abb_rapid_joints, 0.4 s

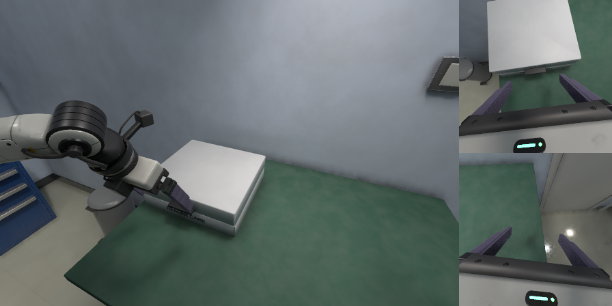R joints 93 79 -84 117 72 -81 -125, 491 -401 151, 45 -12 -88, -27 -96 -1, 128. L joints 122 81 -113 134 -102 76 53, 426 315 152, 45 -1 -89, -3 -100 0, 128. Torso joints 312. Base. Head 22 32. Camera 153 34 502, 79 32 -53, 38 -93 0
T_ROB_R: MoveAbsJ [92.5,78.6,-84.3,117.3,71.6,-80.6,-124.6], vmax, fine, tool0;
T_ROB_R: g_MoveTo 128.0;
T_ROB_L: MoveAbsJ [121.5,80.8,-112.5,134.2,-101.8,76.1,53.2], vmax, fine, tool0;
T_ROB_L: g_MoveTo 127.9;
Set_torso [311.6];
Set_base [0.0,0.0,0.0];
Set_head [22.1,32.0];

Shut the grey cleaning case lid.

T_ROB_L: MoveAbsJ [124.6,78.0,-108.8,130.7,-92.0,83.1,50.8], vmax, fine, tool0;
Set_head [21.9,32.0];
